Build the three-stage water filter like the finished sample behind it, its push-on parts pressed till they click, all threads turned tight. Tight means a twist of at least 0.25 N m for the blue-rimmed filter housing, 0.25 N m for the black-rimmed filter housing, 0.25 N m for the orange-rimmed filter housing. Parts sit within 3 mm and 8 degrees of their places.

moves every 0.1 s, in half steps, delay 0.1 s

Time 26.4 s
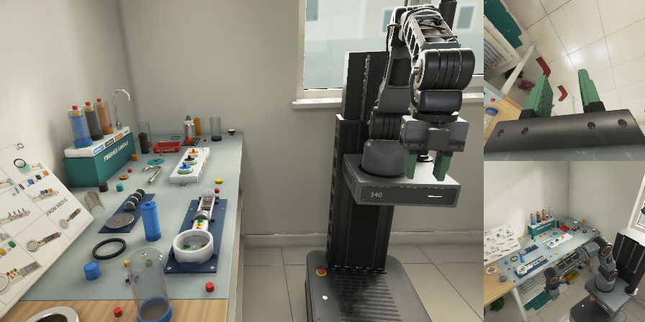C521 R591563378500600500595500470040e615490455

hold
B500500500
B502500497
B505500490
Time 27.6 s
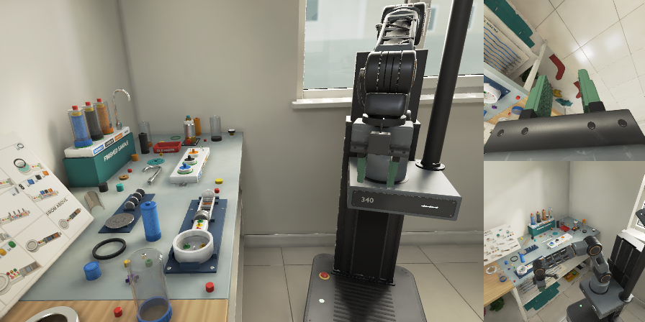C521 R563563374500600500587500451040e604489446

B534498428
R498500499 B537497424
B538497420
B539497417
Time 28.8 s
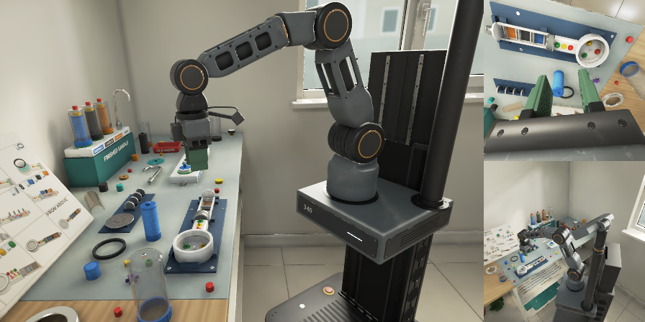C521 R473563405500600500534500406040e552490432

B538497424
B536497427
B533497430
B530497437
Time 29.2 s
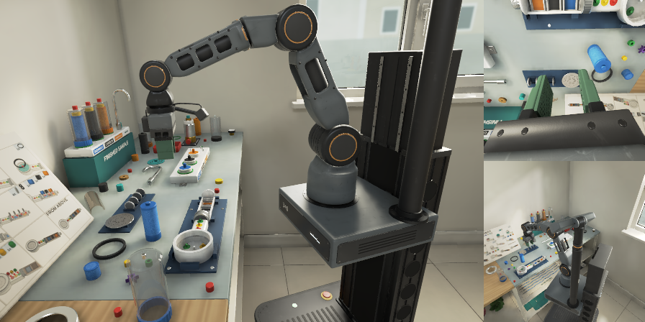C521 R452563427500600500512500401040e535490436

R501500498 B528498443
B525498450
B522498456
B518498461
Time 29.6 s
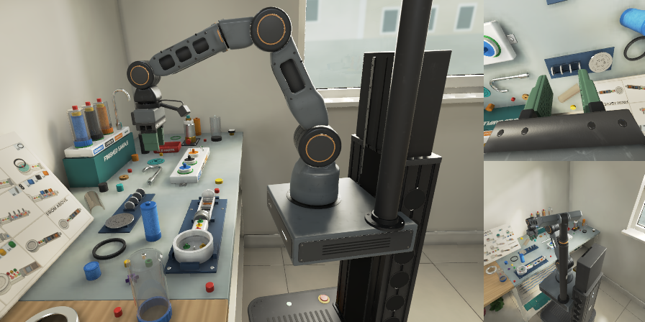C521 R439563445500600500496500400040e522490441

B515498469
B511499476
R501500498 B508499484
R502498497 B504499491
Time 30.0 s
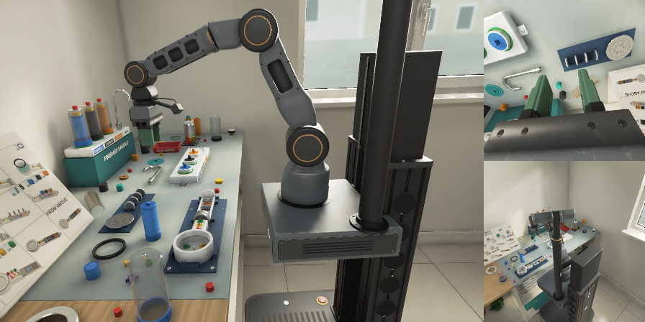C521 R434563456500600500488500401040e516490445

hold
hold
R500500500
hold
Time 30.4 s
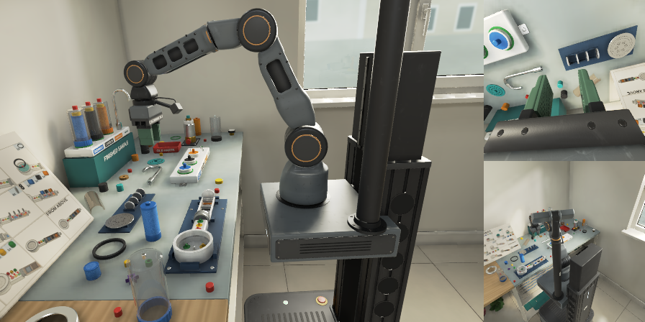C521 R434563456500600500487500401040e515489445

hold
hold
hold
hold
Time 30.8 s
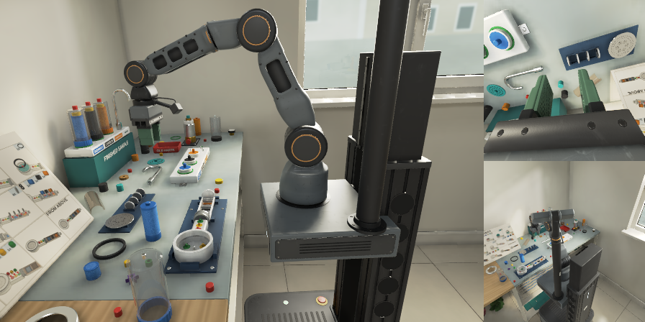C521 R434563457500600500487500401040e515490445

R496498502 B500500500
R475492510500502500500
R450490520500504500500
R427514530500504500500
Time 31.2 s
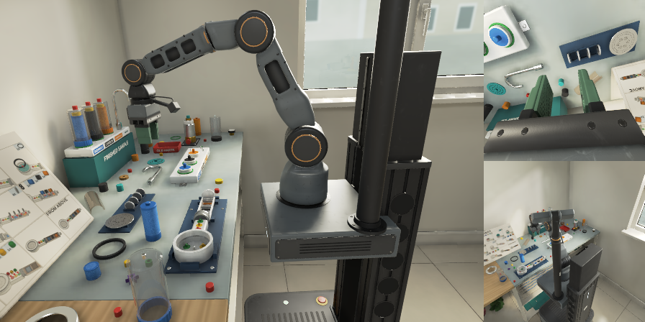C521 R431562458500600500486500401040e513490446

R418542536500504500500
R418570536500506500500
R423582532
R430588529500504500500
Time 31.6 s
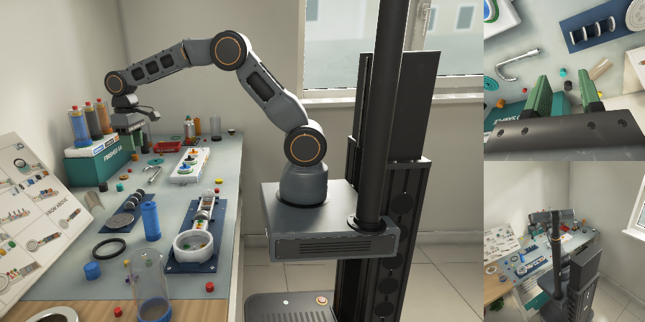C521 R414571465500600500482500402040e498500450

R430588529
R433586529501504503500
R439580526
R452564520
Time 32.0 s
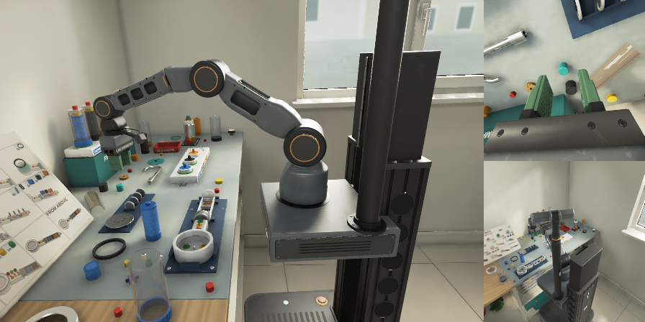C521 R400589471500600500480500402040e482517454

R465548514
R481524507500502500500
hold
hold
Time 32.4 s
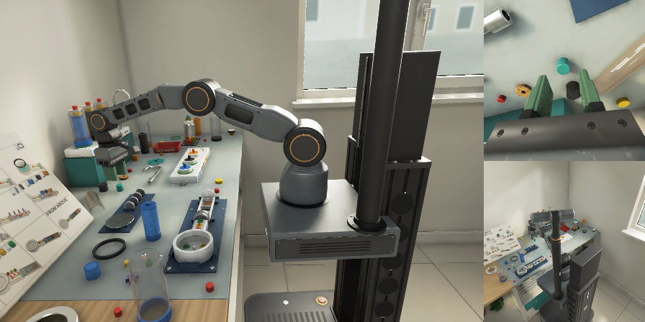C521 R394597473501600500479500402040e475530456

hold
R502516501
R504530500
R504542500502498501500
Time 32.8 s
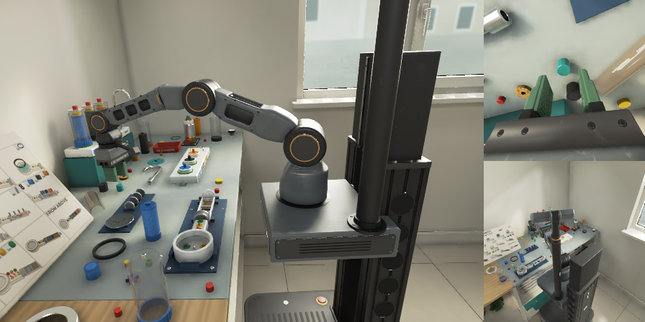C521 R395599473500600500479500402040e475530456

R502542501
R500538500
R500528500
R500514500
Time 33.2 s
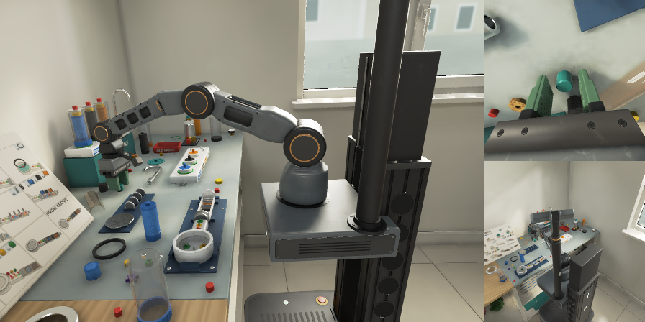C521 R395607473500600501480500402040e474532456

hold
hold
R500500500500500500460
hold
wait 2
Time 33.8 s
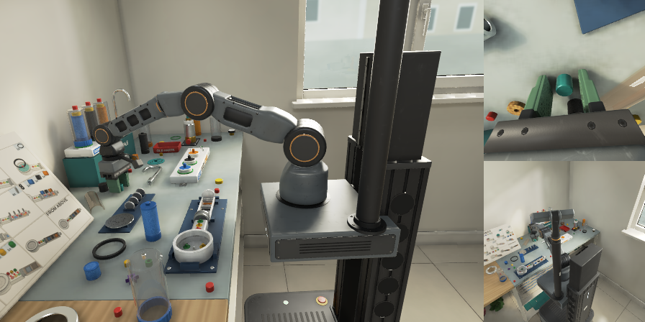C521 R395608473500600501480501402039e474533456

hold
hold
hold
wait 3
R510480511500504500500
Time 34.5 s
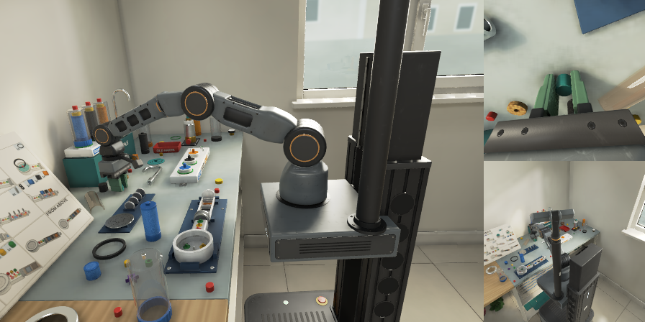C521 R395608473500600501480501402021e474533456

R521462527500506500500
R538456552499510502500
R553466571498516499500
R560472582498520499500
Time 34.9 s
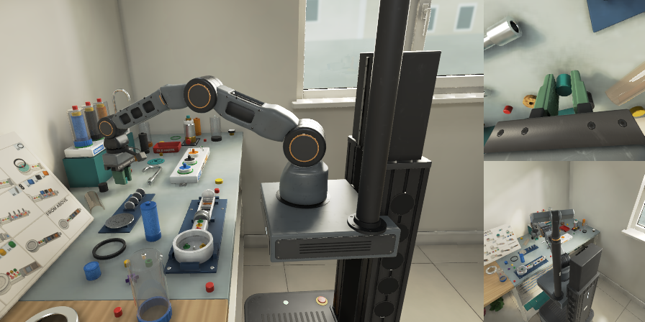C521 R399603479499600500476500403021e478526459

R563476584500520500500
R563480584500520500500
R565480585501520498500
R564480587501520498500
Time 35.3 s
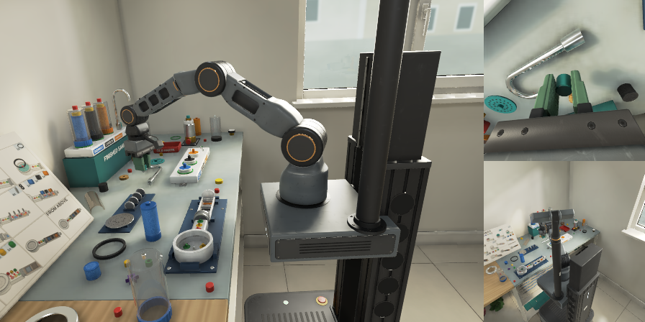C521 R412597496499600500462499407021e486517466

R563480584500520500500
R563480584500522500500
R563480584501522498500
R562480586501522498500
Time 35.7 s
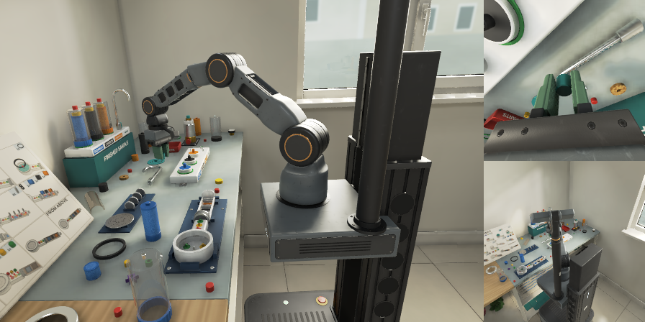C521 R425593513499600500449499414021e493512473

R563480584500522500500
R563480584500522500500
R563482584500520500500
R562490586500520500500
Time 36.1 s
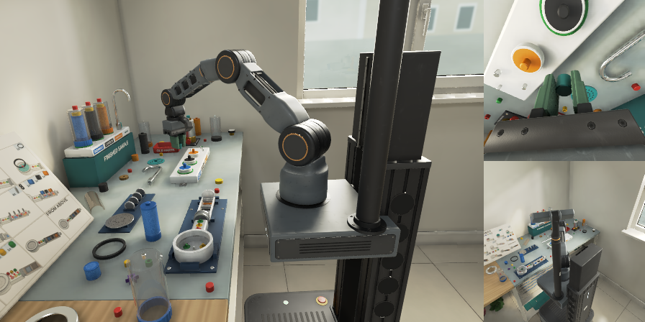C521 R438589531499600500436499423021e500511480

R562496586500522500500
R559512579501520498500
R552526568501516498500
R536532551500512500500
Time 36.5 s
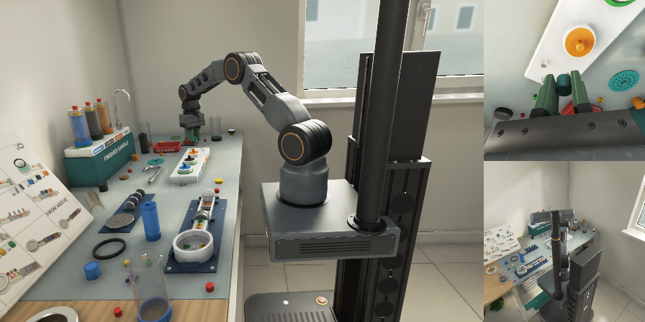C521 R451588548499600500425499434021e505513488

R524528534500508500500
R511516516
R504506505
R500500500502502501500
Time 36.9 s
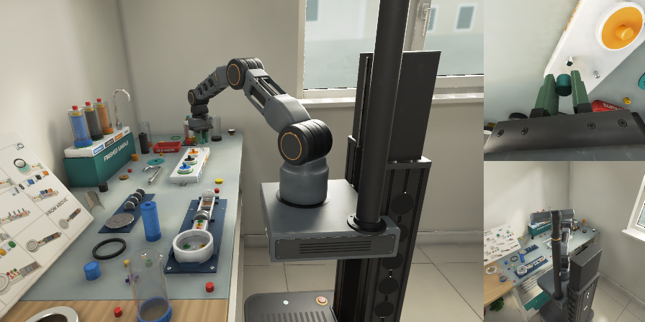C521 R457594556500600500421500438021e506517493

hold
R500500500500500500500
hold
hold
R493494507
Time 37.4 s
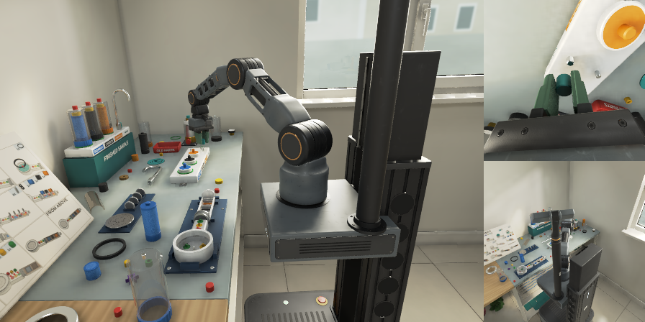C521 R457594556500600500421500439021e506517493

R486488515
R484496518
R488506516
R494508510
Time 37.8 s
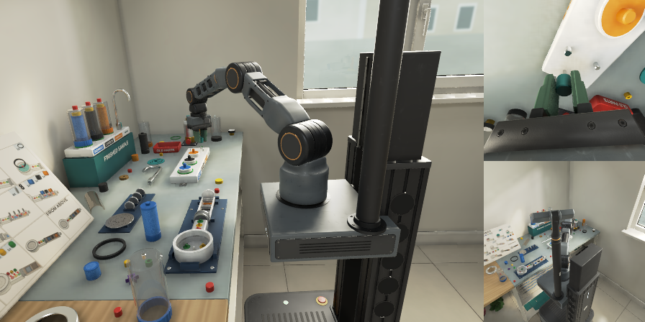C521 R454593559500600500421500439021e505520494

hold
hold
hold
R499502502
R499508502
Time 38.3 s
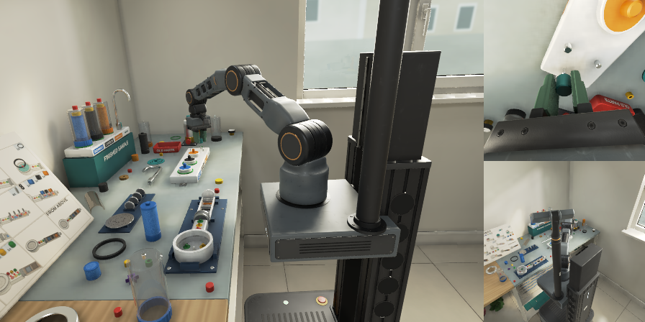C521 R454594560500600500421500439021e504522495

R499514502
R500518500
R500518500
R500516500
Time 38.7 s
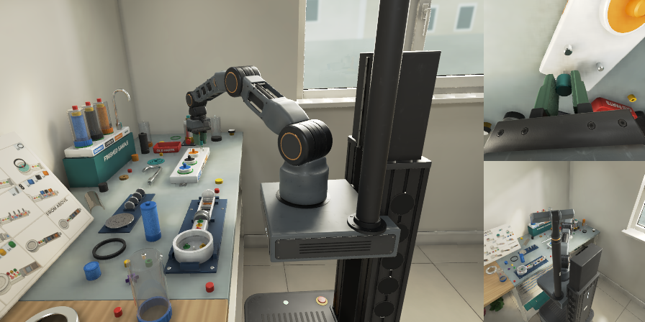C521 R454597560500600500421500439021e504523496

R500516500
R500516500
R498516499
R498516499
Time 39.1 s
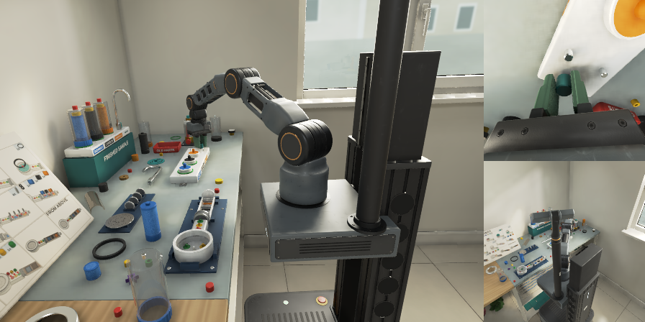C521 R454600560500600500421500439021e503525496

R500516500
R500522500
R500524500
hold
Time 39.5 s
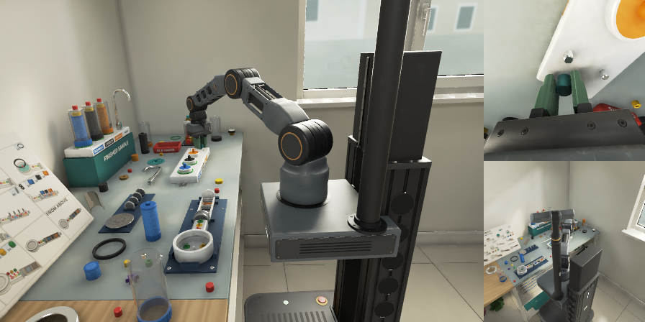C521 R454601560499600501421500439021e503525496

hold
R500510500
R500500500498500499514
R500498500
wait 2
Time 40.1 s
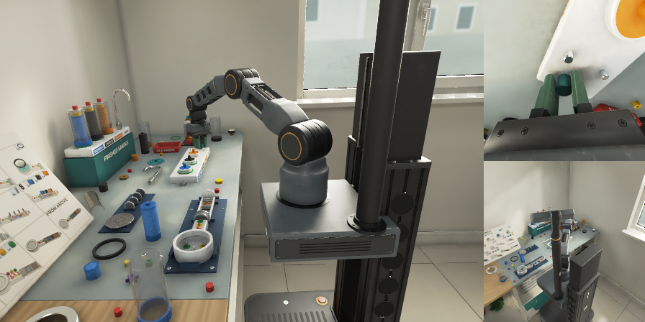C521 R454601560500600500421500439022e503525496

hold
hold
R501494498
R499474494
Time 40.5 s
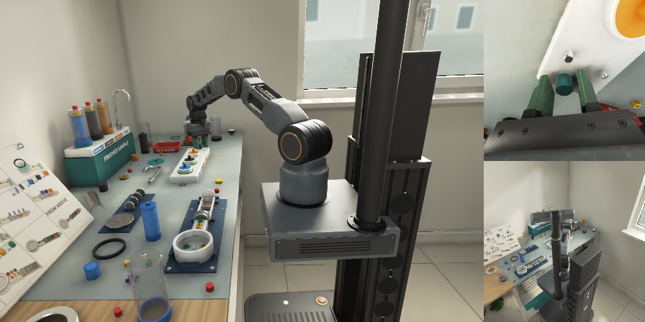C521 R454601560500600500421500439035e503525496

R498452485500498500525
R496444450500494500500
R496450412500488500500
R495462384500484500500
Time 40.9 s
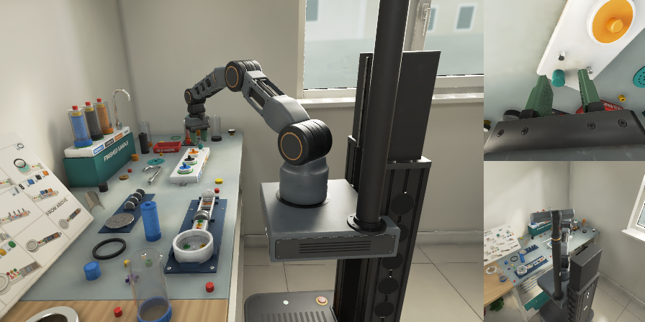C521 R453592554500600500423500437044e504519493

R494476374500482500500
R493486371498480499500
R492488370498478499500
R492490370498476499500
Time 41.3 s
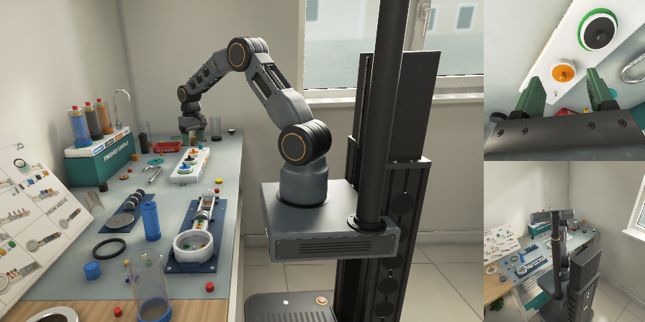C521 R452587528500600500432500427060e508503477

R493490368500474500500
R492490370500472500500
R492488370498472499500
R492488370498470499500
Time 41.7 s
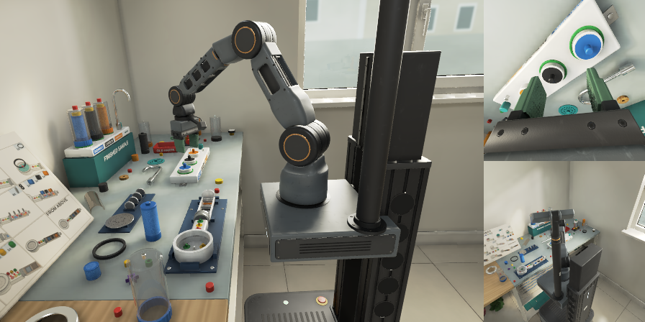C521 R450584501500600501447500415060e513494463

R492488370498468499500
R493488368498466499500
R493490368498466499500
R493490368500464500500
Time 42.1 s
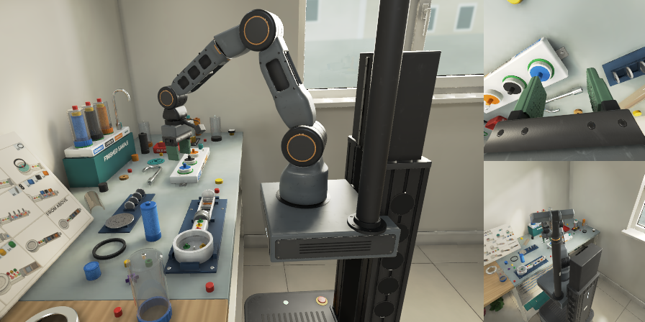C521 R449582474500600500468500405060e518489452

R492488370500462500500
R492488370497462501500
R492488370498462499500
R492488370498462499500
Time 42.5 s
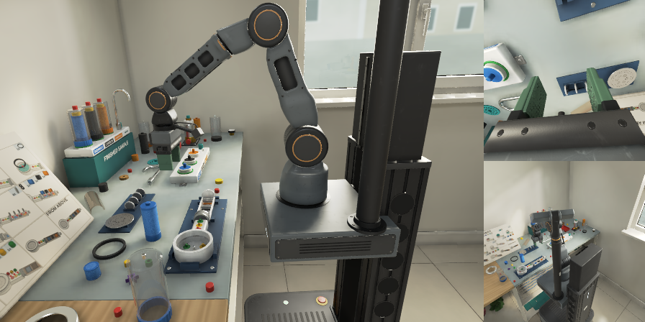C521 R448579447500600500494500400060e521487444

R490490369498462499500
R491492367498464499500
R492496370498466499500
R492510384497470501500
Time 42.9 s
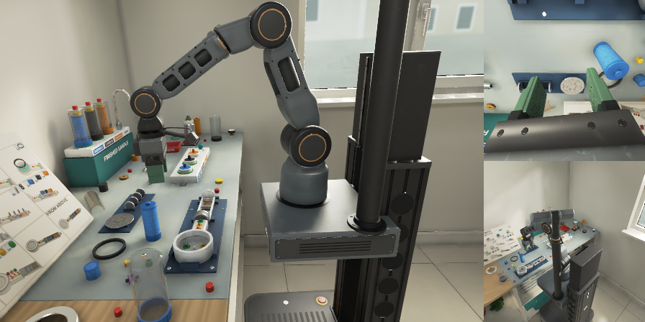C521 R446577421501600501520501402060e520488437

R492526403497474501500
R494530430500482500500
R496526453500488500500
R498516477
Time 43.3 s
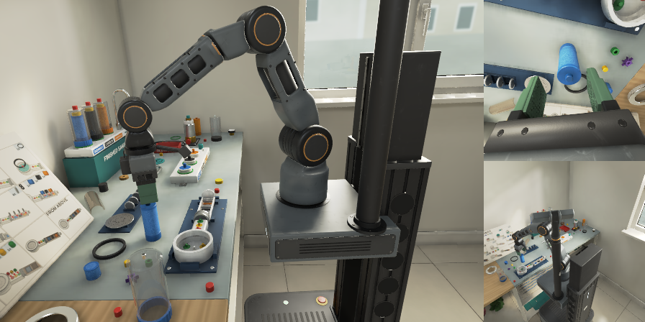C521 R445582403500600501535501406060e515490430

R498508492
hold
hold
R498514503
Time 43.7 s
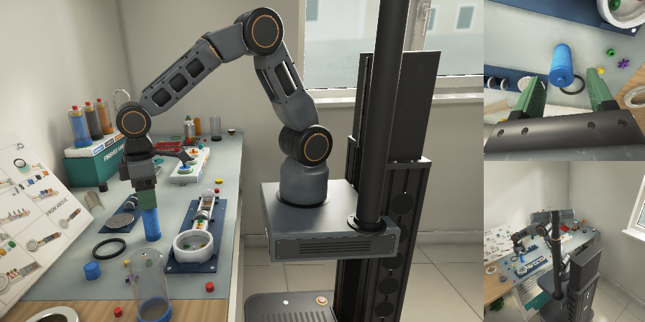C521 R445583401500600500537500407060e513491428

R496530507
R496544507
R498548503499498502500
R500540500
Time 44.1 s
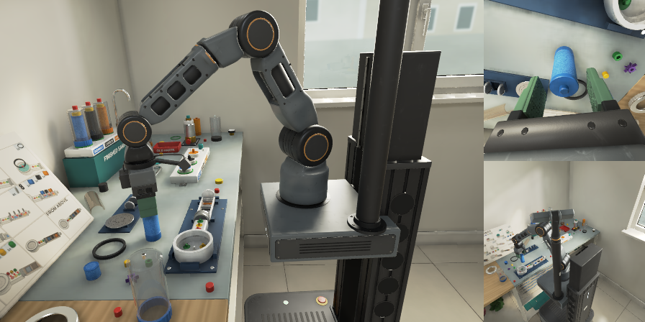C521 R444590402500600500537500407060e511493428

R500530500
R500516500
hold
hold
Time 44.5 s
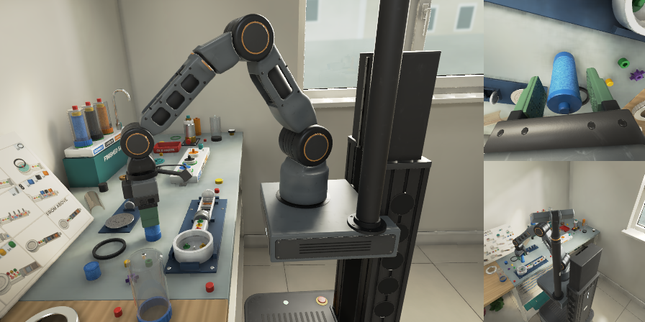C521 R444595402500600500538500407060e508494427

R500498500500500500466
R500500500
hold
hold
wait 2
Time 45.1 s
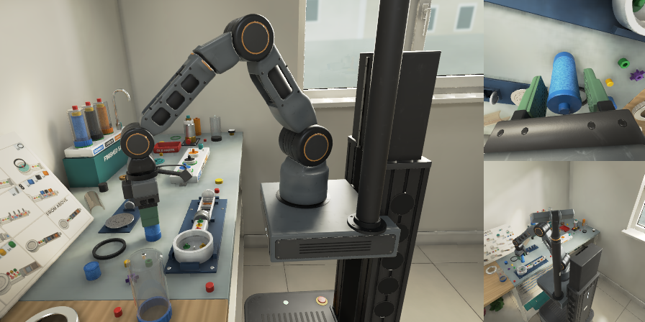C521 R444595402500600500538500407049e508494427

hold
hold
hold
hold
R500480514500504500500
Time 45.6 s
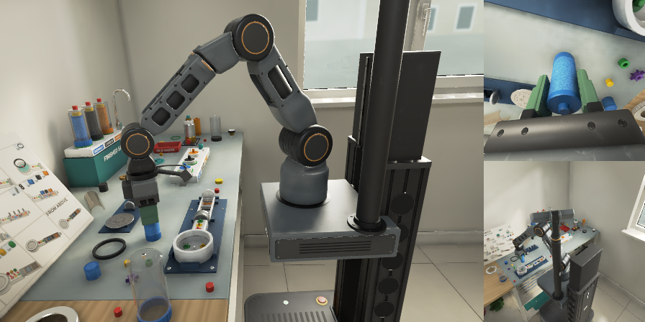C521 R444595402500600500538500407037e508494427

R502462534500510500500
R503454563500516500500
R504460588500522500500
R503466601500526500500
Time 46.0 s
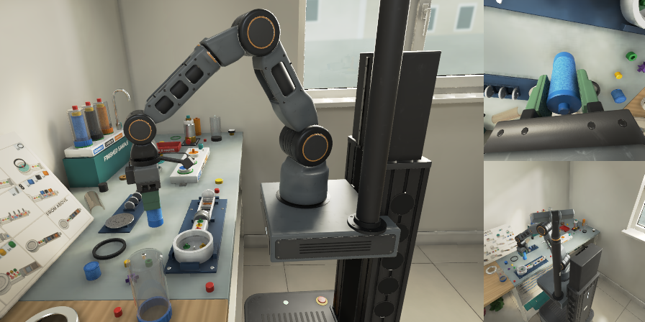C521 R445588411499600500530500405037e512492430

R505472605501528498500
R504474604501530498500
R504474604500530500500
R505472605500530500500
